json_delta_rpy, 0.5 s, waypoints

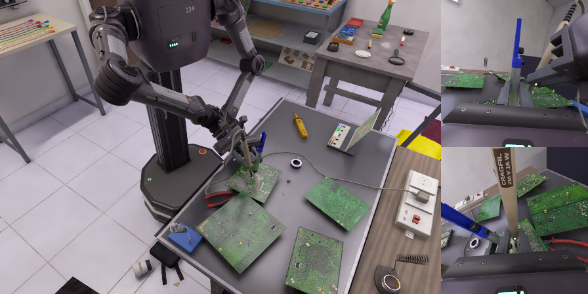R 522 -11 129, 82 19 -54, 5 -96 -26, 17. L 519 38 108, 96 -24 11, -26 -96 12, 18. Base. Camera 994 -490 847, -57 44 -70, 61 79 0

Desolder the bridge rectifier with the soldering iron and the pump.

{"right": {"position": {"x": 27.4, "y": -9.6, "z": 13.3}, "rotation": {"roll": -0.1, "pitch": 0.1, "yaw": 0.1}, "grip": 0.00}, "left": {"position": {"x": 2.9, "y": -18.2, "z": -5.0}, "rotation": {"roll": 6.7, "pitch": 0.5, "yaw": 0.1}, "grip": 0.00}, "base": {"forward": -0.1, "left": 0.0, "turn_left": 0.0}}
